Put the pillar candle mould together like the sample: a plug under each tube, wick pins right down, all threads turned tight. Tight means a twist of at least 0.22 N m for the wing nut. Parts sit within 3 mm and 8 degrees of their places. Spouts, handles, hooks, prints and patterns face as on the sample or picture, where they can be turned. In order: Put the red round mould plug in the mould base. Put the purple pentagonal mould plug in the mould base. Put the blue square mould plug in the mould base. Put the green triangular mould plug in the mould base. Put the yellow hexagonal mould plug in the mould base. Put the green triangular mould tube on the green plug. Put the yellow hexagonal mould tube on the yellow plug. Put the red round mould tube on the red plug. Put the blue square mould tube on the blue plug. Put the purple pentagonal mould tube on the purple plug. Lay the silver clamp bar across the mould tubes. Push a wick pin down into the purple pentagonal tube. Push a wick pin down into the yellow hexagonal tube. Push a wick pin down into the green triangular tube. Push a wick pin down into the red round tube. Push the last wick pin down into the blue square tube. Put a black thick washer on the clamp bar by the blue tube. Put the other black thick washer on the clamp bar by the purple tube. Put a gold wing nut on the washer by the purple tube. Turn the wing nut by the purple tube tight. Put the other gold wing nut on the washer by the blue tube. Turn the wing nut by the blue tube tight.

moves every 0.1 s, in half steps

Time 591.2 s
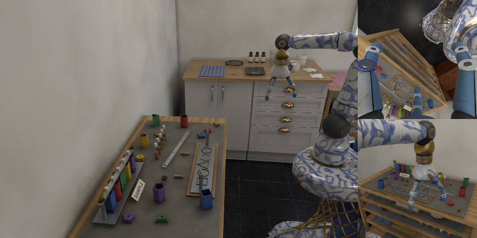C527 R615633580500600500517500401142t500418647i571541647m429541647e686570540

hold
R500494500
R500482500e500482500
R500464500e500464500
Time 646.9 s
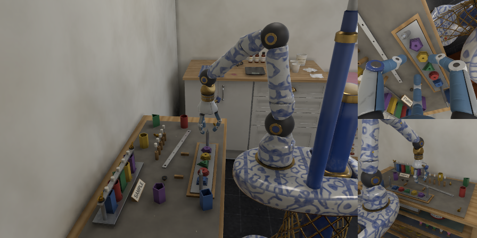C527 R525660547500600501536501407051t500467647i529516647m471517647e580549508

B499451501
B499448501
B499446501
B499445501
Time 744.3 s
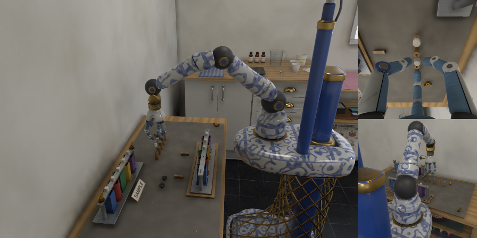C527 R465671548501600500423501564027t500479646i518511647m481511647e540576547

R501518502
hold
hold
Rt500503500i498499500m502498500
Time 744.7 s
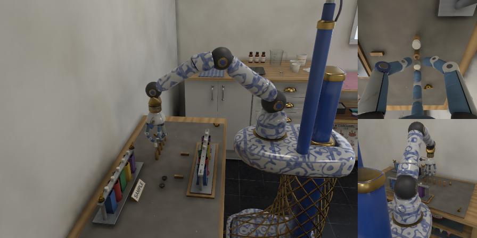C527 R465674549500600499423501564027t500479646i518511647m481511647e539577547

Rt500505500i496497500m504497500
Rm504497500
Rt500505500i496497500m505498500
Rt500505500i495498500m505498500
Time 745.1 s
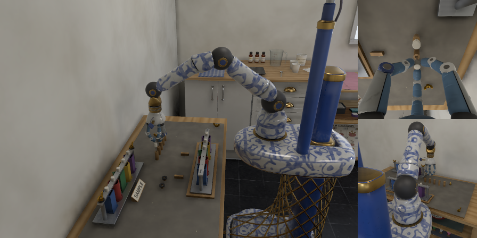C527 R465673549500600499423501564016t500485647i514508647m486508647e539577547

Rt500505500i495498500m505497500
Rt500505500i495498500m505497500
Rt500503498i496497497m504497497
Rt500507495i490494493m511494493
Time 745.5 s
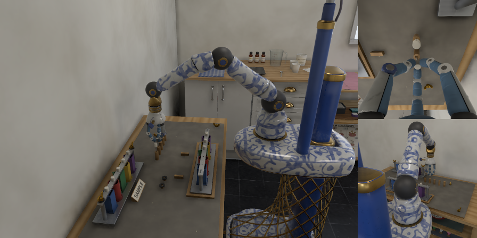C527 R465673549500600499423501564011t500487647i512507647m488507647e539577547

Rt500512493i484491489m516491489
R500496500i484491490m516491490
R500476500t500512494
R502452499
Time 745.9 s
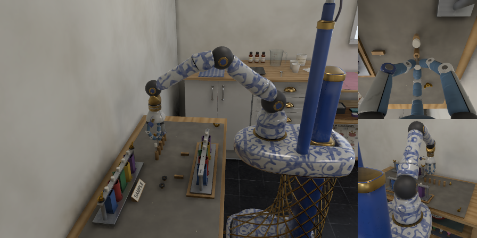C527 R465670549500600499423501564009t500488646i511506646m489507646e540576547

R507430496
R516418488
R540434465
R564458445
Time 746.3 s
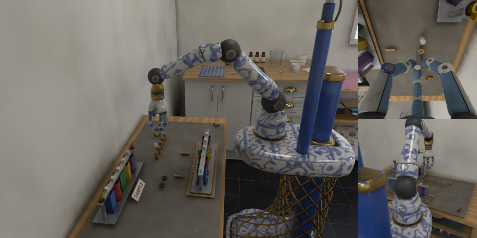C527 R471656544500600499423500564009t500488646i511506646m489507646e547569546

R577472434
R578474433
R578474433
R580474432
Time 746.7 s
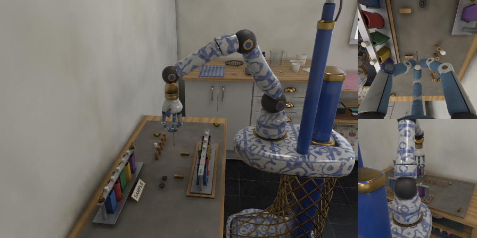C527 R488650530500600499423500564009t500488646i511506646m489507646e562559543

R578474433
R577474434
R577474434
R578472433
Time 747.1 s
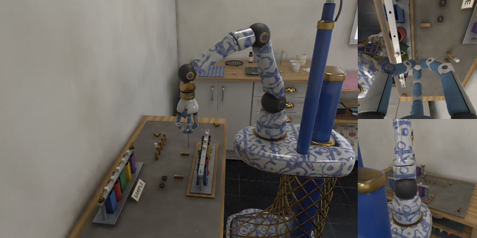C527 R505645516500600500423500564009t500488646i511506646m489507646e575553542

R575474435
R569480441
R550498459
R525514477
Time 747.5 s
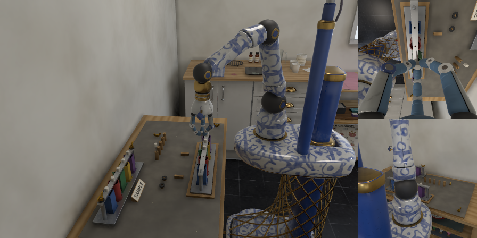C527 R517643505500600500423500564009t500488646i511506646m489507646e583551543

R511516491
R503506498499500498500
hold
R498500501
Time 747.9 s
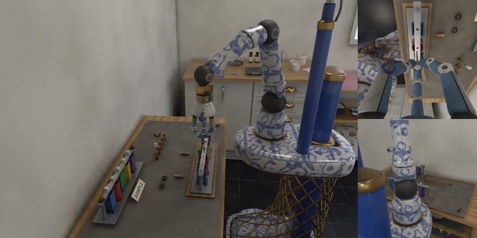C527 R518644504501600500423501564009t500488646i511506646m489507646e583551542

hold
hold
R501510497499500503500
R500518493500500504500
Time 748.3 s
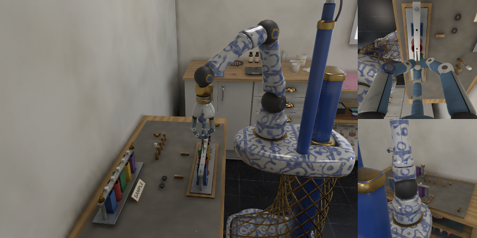C527 R518646504500600499423500564009t500488646i511506646m489507646e583551542

R500520493500500504500
R500516496
R500514500
R501512502
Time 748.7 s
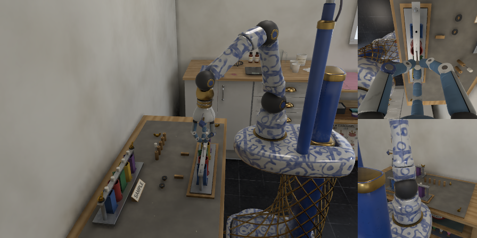C527 R518649503498600500423499564009t500488646i511506646m489507646e582551541

hold
R500502500
R500500500501500502500
hold
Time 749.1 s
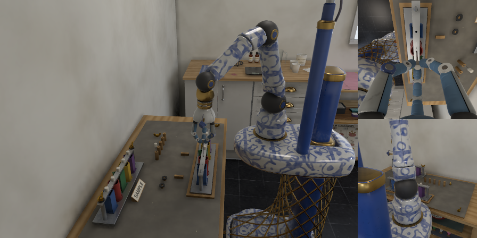C527 R518650503498600500423498564009t500488646i511506646m489507646e582551541

hold
R500518500
R500538500
R500552500
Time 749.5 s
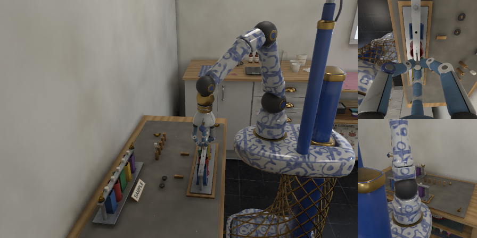C527 R518655503498600500423498564009t500488646i511506646m489507646e581552540

R500552500
R500546500
R500536500
R500526500
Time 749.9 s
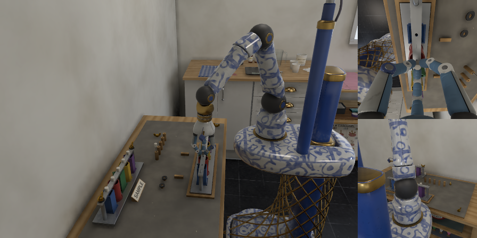C527 R518664503498600500423498564009t500488646i511506646m489507646e576554537

R500520500
R501516502
R500514500t500509495i488493493m512493493
R500508500t500503499i496498498m504498498
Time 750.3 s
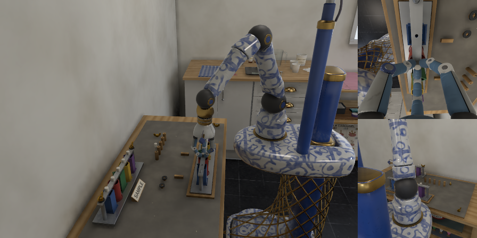C527 R518667503497600500423498564009t500488646i512506646m489507646e575555536

Rt500499500i501500500m499500500
R500504500t500499500i501501500m499501500
Rt500498500i501501500m498501500
Rt500498500i502501500m498501500
Rt500495500i504502500m496502500
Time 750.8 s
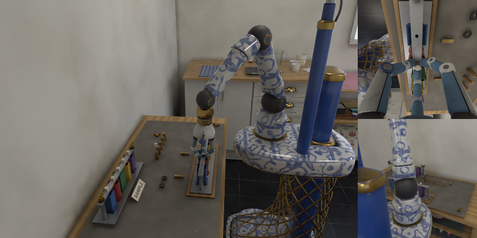C527 R518668503497600500423498564014t500486646i514507646m487508646e575555536

Rt500495500m495503501
Rm494503501
Ri501501500m495503501
Rm495503501
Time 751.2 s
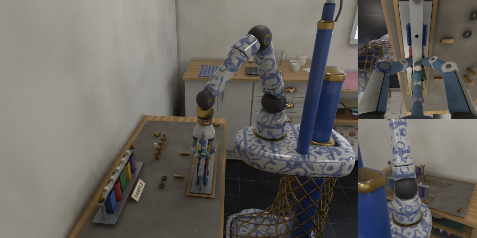C527 R518668503497600500423498564023t500481646i517509646m483510646e575555536

hold
Rt500499501m497502502
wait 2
R497476502
R489454509t500499500i501501501m496502502
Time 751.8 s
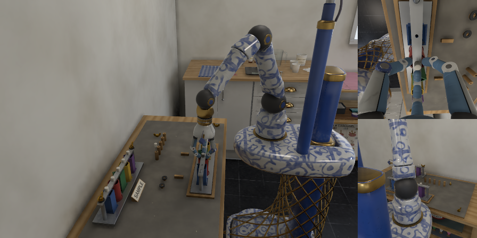C527 R518666503497600500423498564026t500480647i517510646m481511647e575554537

R459460529499500498500i501501500m499500500
R427480549i501501500m501499499
R407498559501500497500m502499499
R407506562
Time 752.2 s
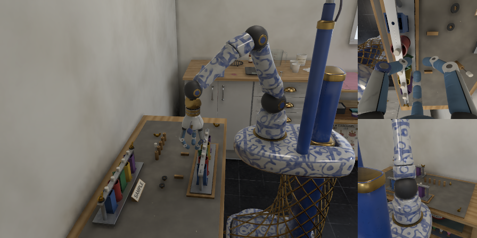C527 R504661512499600500423499564027t500479647i518510647m480511647e570556539

R407508562
R405510563500500500500
R404510566
R405510563502500499500
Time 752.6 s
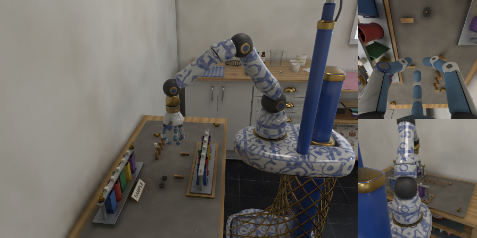C527 R484663525500600500423500564027t500479647i518511647m481511647e556564540

R408510561
R413510558500500500500
R432506546
R453504530
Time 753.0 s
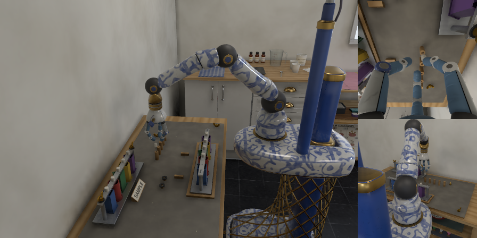C527 R466664537502600500423502564027t500479647i518511647m481511647e542574544

R478502514
R493500504
hold
hold
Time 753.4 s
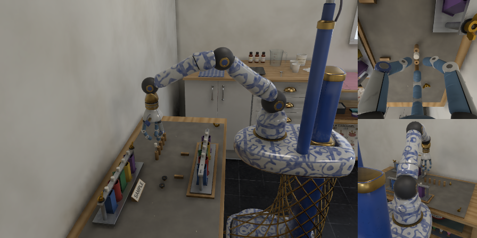C527 R463665539501600500423501564027t500479647i518511647m481511647e540577545

R501520494
R504540491
R502544492
R501534497
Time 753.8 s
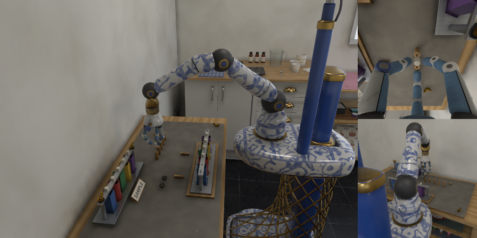C527 R464670537501600500423501564027t500479647i518511647m481511647e539578544

R500518500
R500506500
hold
Rt500504500i498499500m503498500
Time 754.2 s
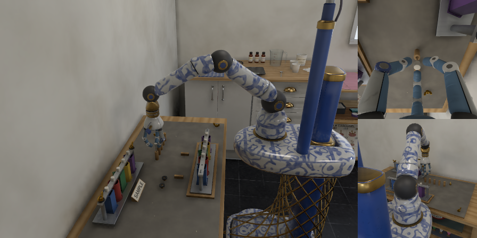C527 R464674537501600500423501564027t500479647i518511647m481511647e538579544

Rt500506500i496498500m505497500
Rt500506500m505497500
Rt500506500i496497500m505497500
Rt500506500i496497500m505497500
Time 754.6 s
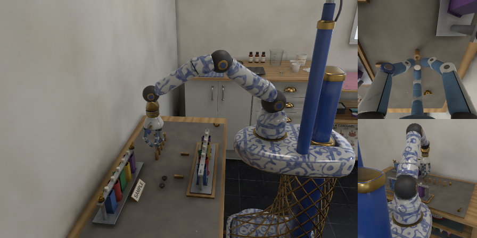C527 R464674537501600500423501564016t500486647i515509647m486508647e538579544

Rt500506500i496497500m505497500
Rt500501499i498499500m501499499
Rt500506496i493496496m508496495
Rt500510494i487493492m514492491
Rt500514492i483491489m518490489
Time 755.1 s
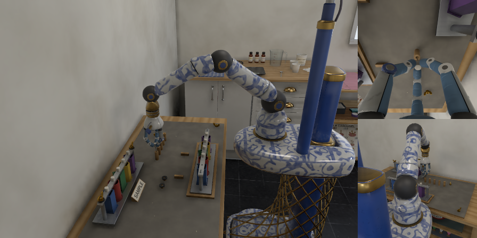C527 R464674537501600500423501564010t500489646i512507646m488507647e538579544

R500494500t500511494i487492492m515492491
R500476500t500509496i489494494m512493493
R502452499
R507428496
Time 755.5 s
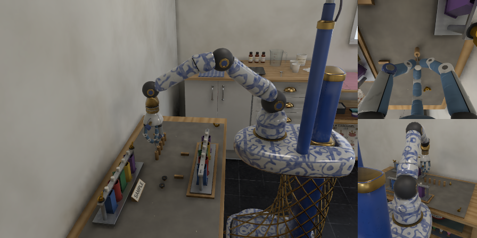C527 R464667537501600500423501564010t500489646i512507646m488506646e540577544

R517416486
R540434463
R564460440t500510495i487493493m514493492
R575472428t500509496i489494494m512493494
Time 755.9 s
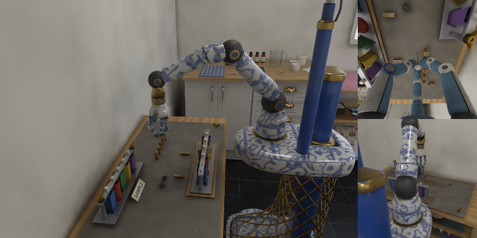C527 R472655530500600500423500564009t500489646i512507646m488506646e549569542

R578474429
R576474430t500510495i487493493m514492492
R576474430t500512494i486492492m516491491
R577474427t500513493i484491490m517491489
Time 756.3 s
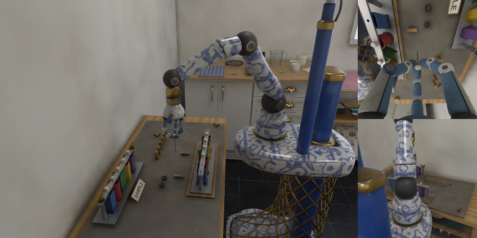C527 R488650515500600500423500564009t500489647i512507646m488506647e562560538

R575474428
R576474430t500511494i487493492m515492491
R576474430t500509495i488494493m513493493
R573474432
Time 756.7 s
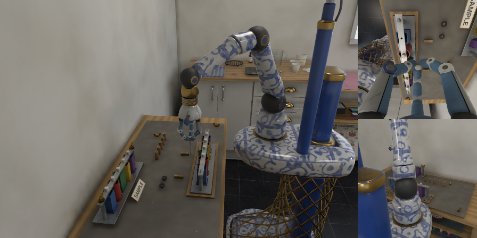C527 R504644500500600500423500564009t500489646i512507646m489507647e572555537

R566478436t500508496i488494494m512493494
R547498455m512493493
R529516474
R510516489497500499500
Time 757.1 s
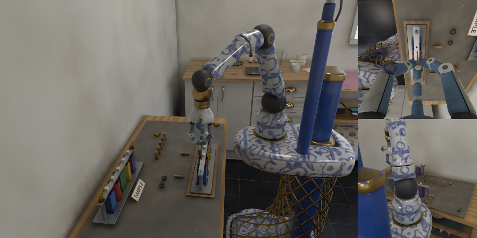C527 R515644490500600500423500564010t500489646i512507646m488507647e577554535

R502506496
hold
hold
R502506499497500502500
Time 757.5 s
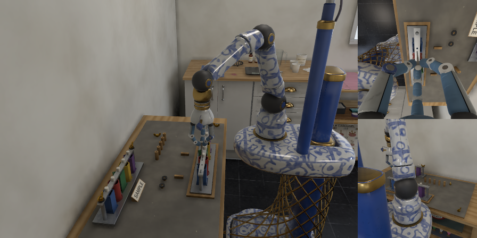C527 R515644489500600499423501564010t500489646i512507646m488507647e577554535

R502512496492500505500
R502516496492500505500
R502518499495500503500
R502518499497500502500
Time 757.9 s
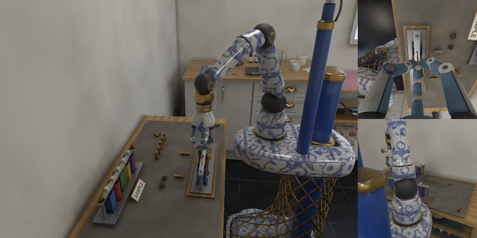C527 R516648489497600494423501564010t500489646i512507646m488507647e578553537

R500516500
R500510500t500509496i487493493m513493493
R500510500t500510495i486492492m514492492
Rt500511494i484492491m516491491
Rt500512494i484491490m517491490
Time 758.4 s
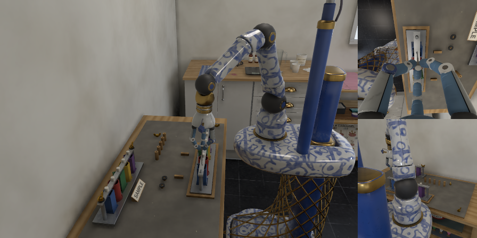C527 R516649489496600494423501564009t500490646i512507646m489507646e578553537

R500508500
R500498500
R500486500
R500476500
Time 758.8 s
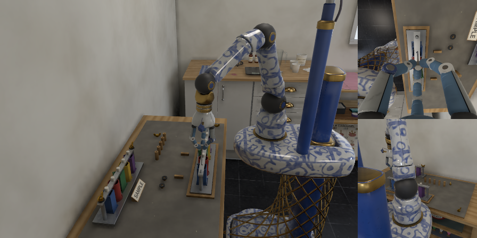C527 R516647489497600494423501564009t500489646i512506646m489507646e579553537

R500474500t500508496i488495494m512493494
R500482500
hold
Rm513493493
hold
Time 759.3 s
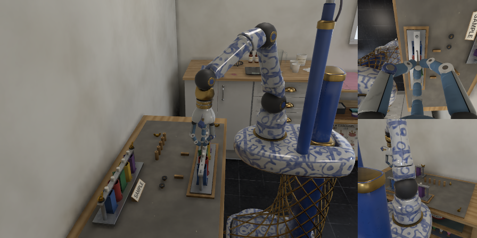C527 R516644489497600494423501564010t500489646i512507646m488507647e580553538

hold
R500504500506500498500
R499510498510500496500
R498512497511500498500
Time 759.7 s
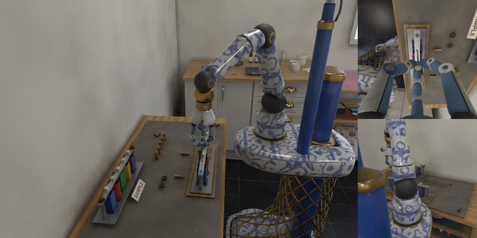C527 R516645488498600498423500564010t500489646i512507646m488507647e578553536

R499512498511500498500
R501512497511500498500
R499516498
R500516500503500498500
